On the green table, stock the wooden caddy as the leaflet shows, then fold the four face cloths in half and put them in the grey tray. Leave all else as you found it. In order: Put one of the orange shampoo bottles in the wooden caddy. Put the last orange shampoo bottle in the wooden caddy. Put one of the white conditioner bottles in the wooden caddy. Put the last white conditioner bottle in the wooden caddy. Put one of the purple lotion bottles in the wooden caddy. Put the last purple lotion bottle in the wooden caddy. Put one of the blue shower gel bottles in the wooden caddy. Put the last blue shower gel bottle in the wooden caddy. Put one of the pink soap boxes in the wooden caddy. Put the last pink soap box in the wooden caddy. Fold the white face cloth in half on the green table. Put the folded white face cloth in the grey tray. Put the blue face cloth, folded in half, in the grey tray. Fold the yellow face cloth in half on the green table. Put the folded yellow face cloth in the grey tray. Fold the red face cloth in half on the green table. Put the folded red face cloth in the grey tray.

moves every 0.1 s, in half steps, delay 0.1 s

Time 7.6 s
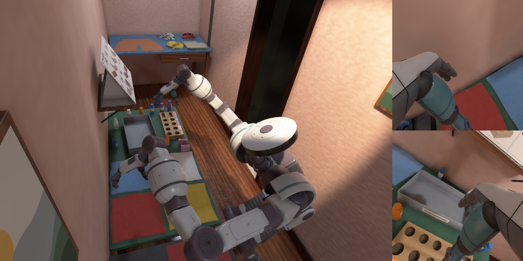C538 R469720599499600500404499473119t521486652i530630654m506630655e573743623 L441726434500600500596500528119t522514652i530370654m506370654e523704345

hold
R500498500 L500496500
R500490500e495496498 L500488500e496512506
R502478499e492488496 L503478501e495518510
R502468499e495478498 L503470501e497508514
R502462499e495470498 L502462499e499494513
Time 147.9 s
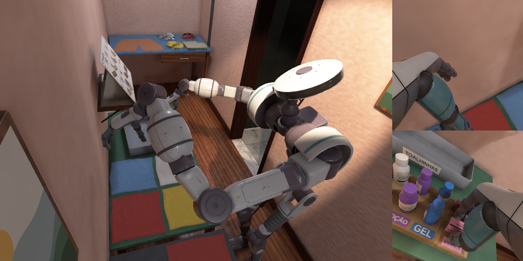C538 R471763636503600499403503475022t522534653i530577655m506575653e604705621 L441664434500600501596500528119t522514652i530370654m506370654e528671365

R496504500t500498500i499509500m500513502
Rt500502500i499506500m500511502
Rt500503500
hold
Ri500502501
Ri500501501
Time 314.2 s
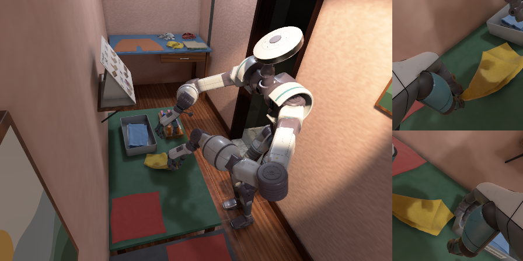C538 R476736533499600498407498464055t521520653i530596654m506596654e516714655 L493748479499600500598501519000t521456654i532437655m506436654e589673395

R537510461 L526504454
R537510461 L522506451
R536510463e492512460 L520504453e546488483
R534508464 L519502457e544486485
R526506471502500500500 L516502462e539490488
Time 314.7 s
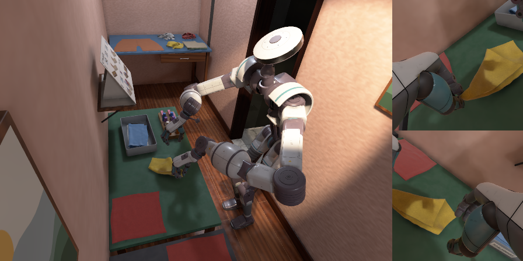C538 R485739523499600499407498464055t521520653i530596654m506596654e514719645 L499750466499600500598501519000t521456654i532437655m506436654e603671389

R524508474 L515504468
R519504479 L512502474
R516504483 L508502481
R510504490 L507502487
R505502495 L504500493
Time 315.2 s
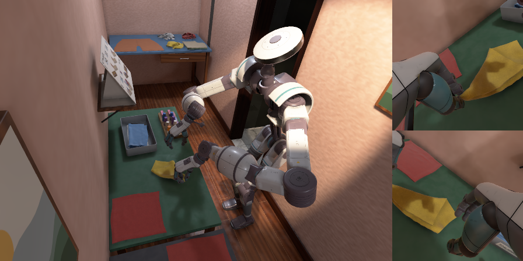C538 R491740516499600499407498464055t521520653i530596654m506596654e513722637 L503750459499600500598501519000t521456654i532437655m506436654e612669387

hold
hold
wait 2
R498502498500502500500t500502500i500497500m500497500
R495504497500504500500t501505500i500498500m500499500
R489508496500508498500t500502500i500499500
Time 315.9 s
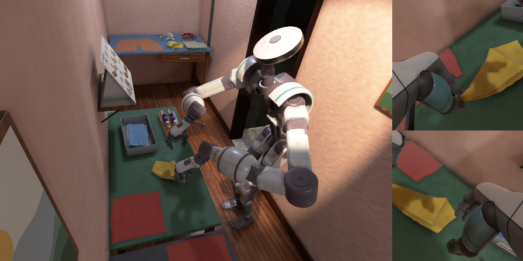C538 R491740516499600499406498465054t521521653i530596654m506596654e513723636 L503750459499600500598501519000t521456654i532437655m506436654e612669387

R483510494500512498500t500501500i500499500m500499500
R477514491500516498500t500505500i499496500m500498500
R473516490500520498500t500499500i499500500m500501500
R471516490500522498500i500501500m500499500
R469518490500522500500i500501500
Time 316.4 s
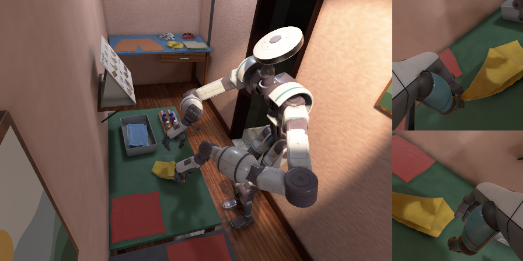C538 R486743514501600499403501477047t521525653i529592654m506594654e513725631 L503750459499600500598501519000t521456654i532437655m506436654e612669387

R469518490500520500500m500499500e497504473
R469518490500520498500e495502473
R469516490500522498500
R472518488500522498500
R471518490502522500500
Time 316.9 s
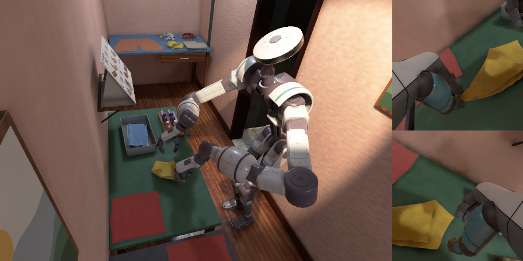C538 R478748512503600499400503497050t521523653i530593654m506593654e513727623 L503750459499600500598501519000t521456654i532437655m506436654e612669387

R469518490502522500500
R468522489500522498500
R468526487500520498500
R468534489500516500500
R470540488500512500500e504504482
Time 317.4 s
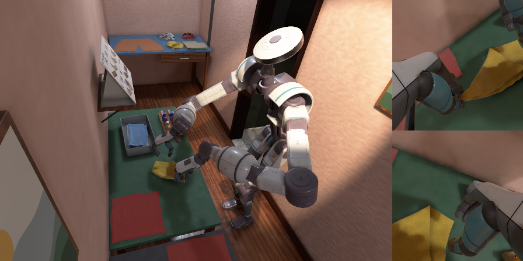C538 R469755508505600499402505519050t521522653i530593654m506593654e513730613 L503750459499600500598501519000t521456654i532437655m506436654e612669387

R475542491
R481536492
R487532493500500502500
R491522496
R493516496
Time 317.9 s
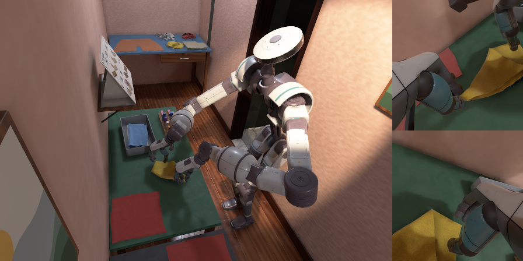C538 R463765506505600499403505523050t521522653i530593654m506593654e515731610 L503750459499600500598501519000t521456654i532437655m506436654e612669387

R496510499
R498504500
hold
hold
R498506502
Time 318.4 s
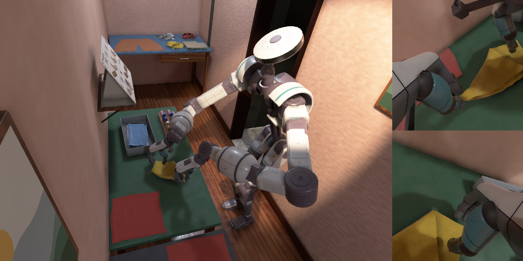C538 R462766506505600499403505522050t521522653i530593654m506593654e515732610 L503750459499600500598501519000t521456654i532437655m506436654e612669387

R493512503
R496516501
R498514500
R500514500
R500512500
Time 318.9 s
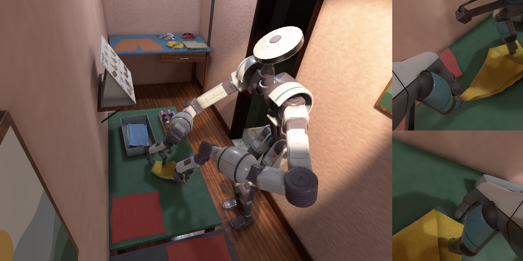C538 R461770506505600499403505522050t521522653i530593654m506593654e516733611 L503750458499600500598501519000t521456654i532437655m506436654e612669387

R502510500
R502510500
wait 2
Ri501500501
R502510500
Rt500501501i501501501
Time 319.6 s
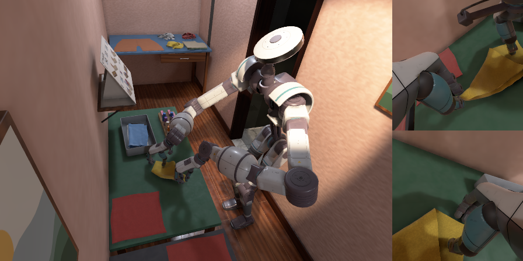C538 R461770506503600499403503523050t521522653i530593654m506593654e516733611 L503750459499600500598501519000t521456654i532437655m506436654e612669387

hold
Ri500498500m500499500
Rt500504500i500495500m500496500
Rt500506500
Rt500506500i500494500m500496501
Rt500506500i500494500m500496501
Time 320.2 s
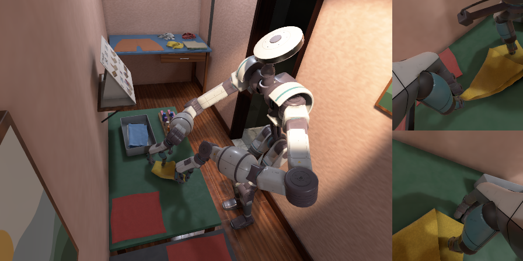C538 R461770506503600498403503523045t521525654i530592655m506590654e516733611 L503750459499600500598501519000t521456654i532437655m506436654e612669387

R502512498t500506499m500495500
Rt500506499i500493499m500494499
Rt500505500i500492500m500494500
Ri500493499m500495500
Rt500504500i500492499m500495500
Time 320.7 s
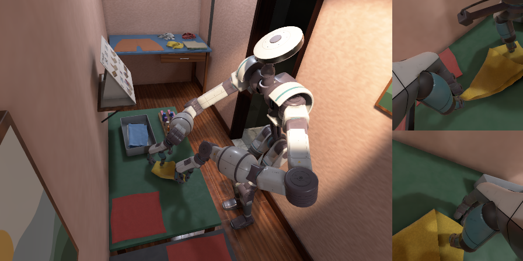C538 R461770506503600498403503523032t521533653i530590655m506582654e516733611 L503750459499600500598501519000t521456654i532437655m506436654e612669387

Rt500505500i500491499m500494500
Rt500506499i500492499m500495500
Rt500506500i500491499m500495500
Rt500505500m500494500
Rt500504500m500494500
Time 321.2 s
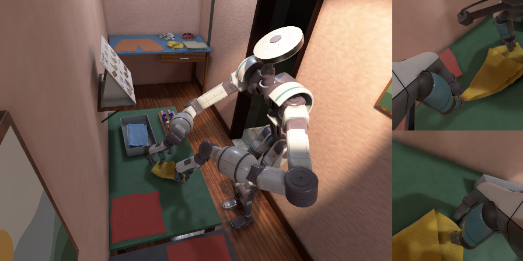C538 R461770506502600498403503523022t522539653i530589656m506574655e516733611 L503750459499600500598501519000t521456654i532437655m506436654e612669387

Rt500506500i500491499m500494500
Rt500506499m500494499
Rt500507499i500490499m500494499
Rt500507499m500494500
Ri500489499m500495500
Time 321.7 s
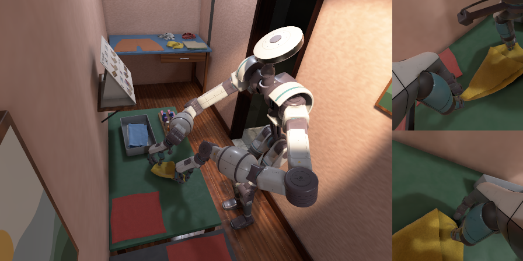C538 R461770506502600498403503523012t522544654i530588656m506565655e516733611 L503750459499600500598501519000t521456654i532437655m506436654e612669387

Rt500504499i500489498
Rt500501499i500490499m500499499
Ri500493499
Ri500495500
Rt499500500i500494500
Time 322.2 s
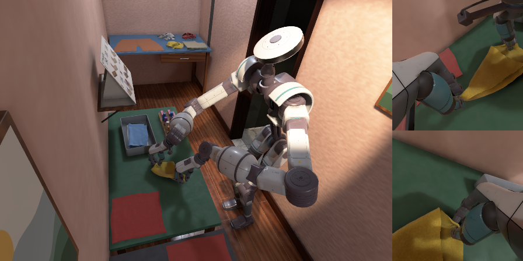C538 R461770506504600499403504523003t522546653i530576655m506564655e516733611 L503750459499600500598501519000t521456654i532437655m506436654e612669387

Ri500494500
Ri500492499
Ri500491499
Ri500490499
Ri500489498
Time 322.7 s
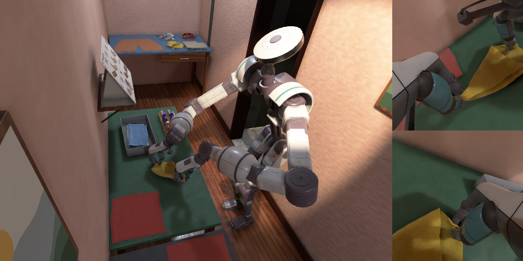C538 R461770506503600499403503523002t522545654i530572657m506564655e516733611 L503750459499600500598501519000t521456654i532437655m506436654e612669387

Rt500503499i500491497
Rt501514496i499486495m501495498
Rt502524491i499481492m501491496
Rt503531487i499476489m501489494
hold
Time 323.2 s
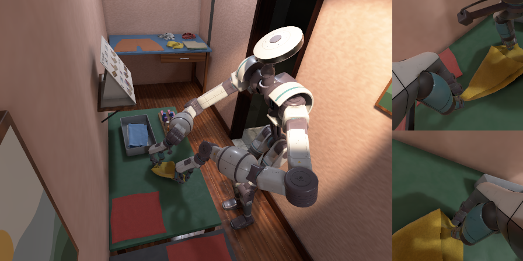C538 R461770506503600499403504523000t522546653i530568656m506563655e516733611 L503750459499600500598501519000t521456654i532437655m506436654e612669387

Ri501477490
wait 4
R506508501
R506504501 L498500502
R506496499e494494501 L498496502
R506486499 L497494504
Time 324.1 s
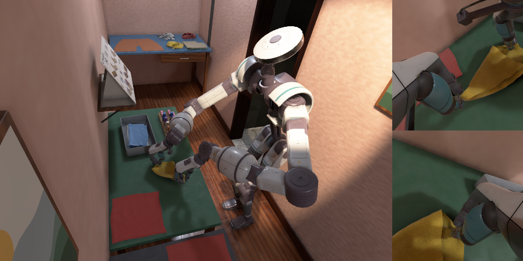C538 R461770506504600499403504522000t520547653i525568655m506563655e516733611 L503750459499600500598501519000t521456654i532437655m506436654e612669387

R506474499 L499490504
R506464499 L503488505
R512460502500498500500 L506486501
R521460506500496500500 L508488500
R525460509502494502500 L510484500
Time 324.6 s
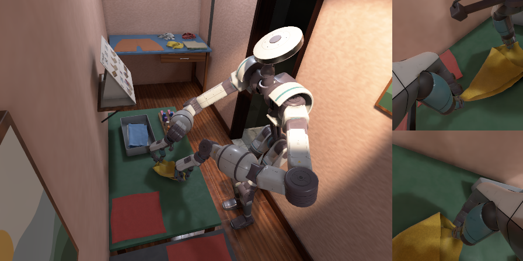C538 R463763506504600499403504522000t520547653i525568655m506563655e514731611 L503747459499600500598501519000t521456654i532437655m506436654e612668387

R524464511502494502500e492488517 L510484500
R515478507 L508490500
R505494503500498498500
L500502498
hold
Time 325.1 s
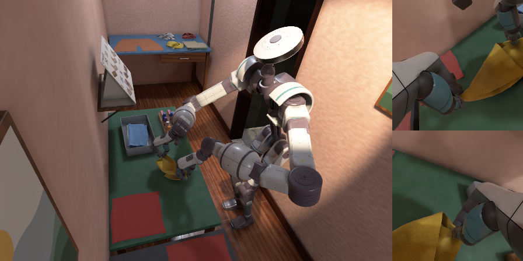C538 R468755508503600499402503518000t520547653i525568655m506563655e513729614 L505744460499600500598501519000t521456654i532437655m506436654e614667386

hold
hold
hold
hold
R511484506500496502500 L506490501
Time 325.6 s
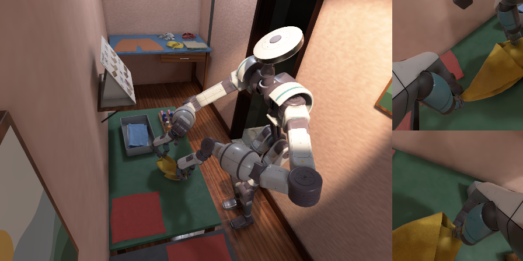C538 R468755508503600499402503518000t520547653i525568655m506563655e513729614 L505744459499600500598501519000t521456654i532437655m506436654e614667386

R522468511502494502500 L512480500
R530460514502494502500 L515474499
R532462513500492502500 L516476501
R530464514500492502500 L516476501
R528466514500492500500 L514476501
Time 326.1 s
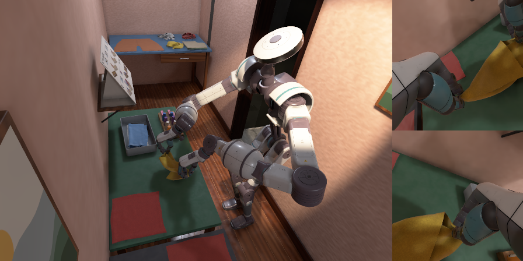C538 R474748510501600499401501513000t520547653i525568655m506563655e512728617 L508739459499600500598501519000t521456654i532437655m506436654e617665385

R530466512502492500500e491488513 L514476501e511484498
R534466513502492500500e491486512 L514476501
R534466513500492500500 L514476501
R536468514500492500500 L516476503
R536470514500492500500e489484512 L514478503
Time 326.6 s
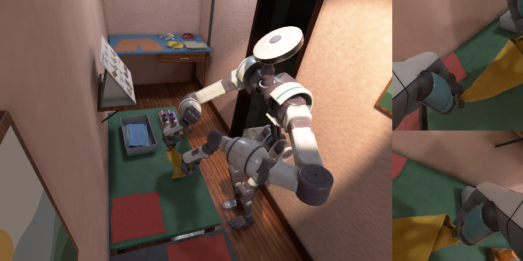C538 R482738514499600499400500505000t520547653i525568655m506563655e511725621 L512733460499600500598501519000t521456654i532437655m506436654e621662384

R534470513502492500500e478462520 L512480502
R534470513502492498500e471448523 L510484502
R534468513500492498500e471446523 L510484502
R532474513500494498500e476454519 L510488502
R528476512500494500500e481460514 L508488500
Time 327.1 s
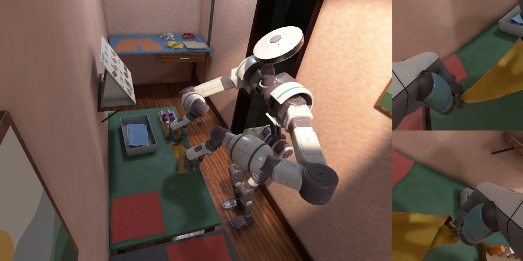C538 R492730518499600500400499498000t520547653i525568655m506562655e506716626 L515727460499600500598501519000t521456654i532437655m506436654e624660384

R523480509500494500500e483466511 L504490499
R517484508500496498500e488474508 L504494501
R511488504e493482505
R505494503e496490501 L502496500
R502498500
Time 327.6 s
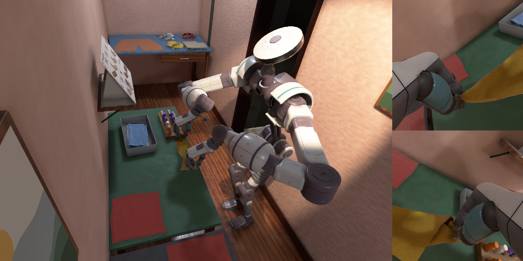C538 R498725520499600499400498494000t520547653i525568655m506562655e502707629 L516725461499600500598501519000t521456654i532437655m506436654e625660384

R500498500500498500500 L500500500
hold
hold
hold
hold
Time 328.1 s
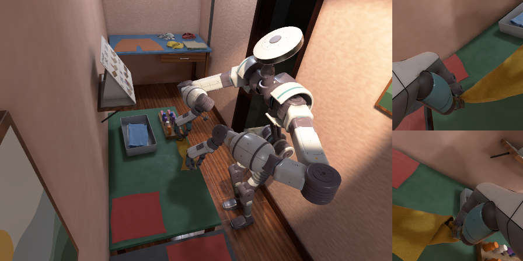C538 R498725520499600499400499493000t520547653i525568655m506562655e502707629 L517725461499600500598501519000t521456654i532437655m506436654e625660384

hold
hold
hold
hold
hold
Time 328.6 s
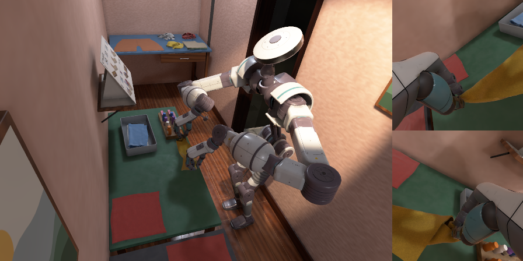C538 R498725520499600499400499493000t520547653i525568655m506562655e502707629 L517725461499600500598501519000t521456654i532437655m506436654e625660384

hold
R498500500e496490501 L498500500
R494500499e491480504 L494500499
R486500497e491474504 L486500497
R481502494e491472506 L481500494
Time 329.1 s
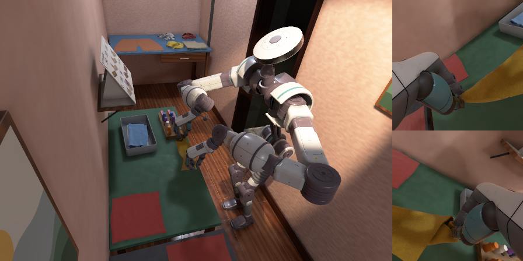C538 R497725520499600499400499493000t520547653i525568655m506562655e501705629 L516725460499600500598501519000t521456654i532437655m506436654e625660384

R473500492e486462507 L473500492
R469502492e484456507 L468502489
R463500490e489468504 L464500488
R459500490e496484501 L460500488
R457502489e498492500 L458502487
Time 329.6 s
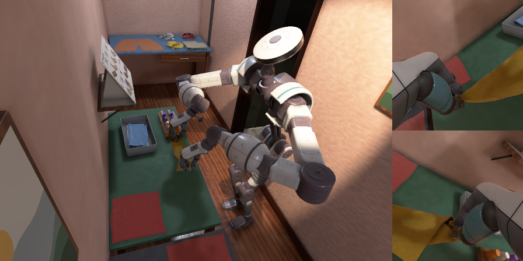C538 R490725518499600500400499493000t520547653i525568655m506562655e497696631 L508725458499600500598501519000t521456654i532437655m506436654e620660384

R458500487 L457500489
R460500488 L459500490
R462504488 L462504488
R467514491 L466514489
R475524493 L475524493
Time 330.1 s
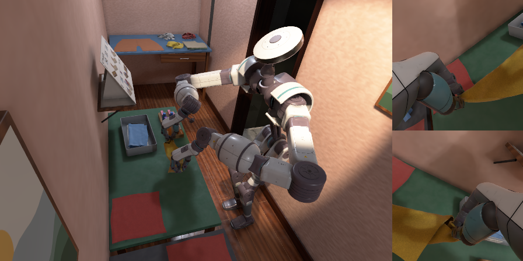C538 R479726515499600500400499493000t520547653i525568655m506562655e497694630 L497725455499600500598501519000t521456654i532437655m506436654e613660386

R490534498 L490534498
R506538501e507514507 L504538501e498508502
R517538506e506514509 L516536503
R525532507e508516510 L523532507
R531530508 L531530510
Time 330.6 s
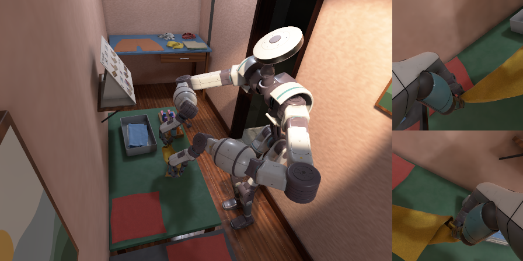C538 R477734514499600500400499493000t520547653i525568655m506562655e498698631 L495734454499600500598501519000t521456654i532437655m506436654e611663386

R533526509 L532526511
R532528511 L533526509
R533526509 L533528509
R529524508 L531526508
R529522508 L527522508
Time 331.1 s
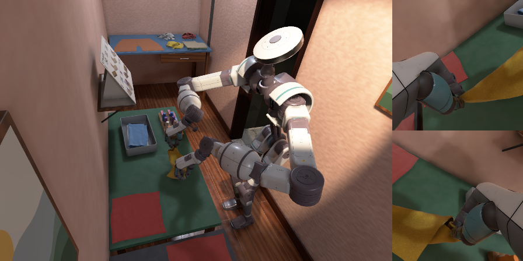C538 R485742517499600499400498493000t520547653i525568655m506562655e501703633 L504742457499600500598501519000t521456654i532437655m506436654e615666386

R523518507e504506503 L523518507
R517512506 L517514506
R512508502 L512510502
R506506501 L508506502
R502504500
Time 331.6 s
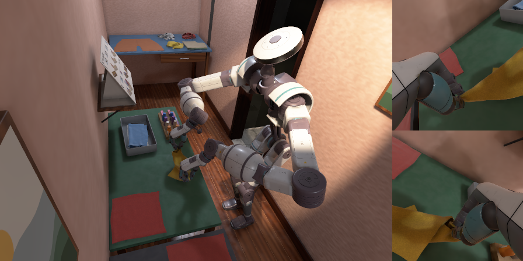C538 R491746518498600499400498493000t520547653i525568655m506562655e502706634 L509746459499600500598501519000t521456654i532437655m506436654e618668385

hold
hold
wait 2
R500502500 L498502500
R498506500 L498504500
R496512499 L496510499
